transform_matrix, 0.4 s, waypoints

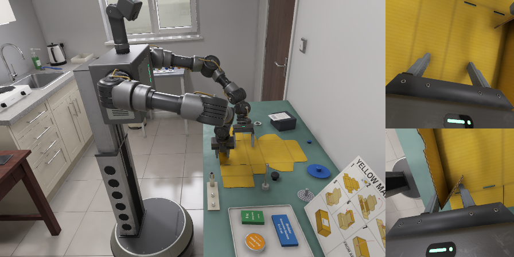R 481 -68 50, 0 26 -97, 100 1 0, 43. L 609 69 18, 0 -51 -86, -100 -1 0, 89. Base. Camera 430 -1123 829, -7 86 -50, 100 5 -7
right matrix: -0.008 1.000 -0.002 0.481 0.966 0.008 0.258 -0.068 0.258 0.000 -0.966 0.050; gripper: 0.043
left matrix: 0.008 -1.000 0.005 0.609 -0.860 -0.009 -0.510 0.069 0.510 0.000 -0.860 0.018; gripper: 0.089
base: 0.000 0.000 0.000

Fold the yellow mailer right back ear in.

right matrix: 0.374 0.927 0.023 0.502 0.903 -0.370 0.220 -0.156 0.213 -0.062 -0.975 0.052; gripper: 0.055
left matrix: 0.011 -1.000 0.003 0.608 -0.867 -0.011 -0.498 0.068 0.498 0.003 -0.867 0.006; gripper: 0.090
